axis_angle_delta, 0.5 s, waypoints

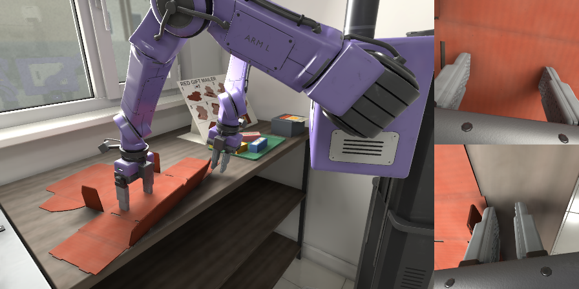R 390 -41 35, 24 -3 -97, -96 14 -25, 22. L 565 157 17, 15 -2 -99, -16 -99 0, 80. Base. Camera 155 660 382, 30 -89 -35, -95 -31 -4

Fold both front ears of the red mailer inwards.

right position: 2.9 5.0 1.6; rotation: -0.61 0.72 0.31 0.5; gripper: 6.9
left position: -0.1 0.1 -1.1; rotation: 0.06 0.66 -0.75 0.4; gripper: 8.0
base: 0.0 0.0 0.0
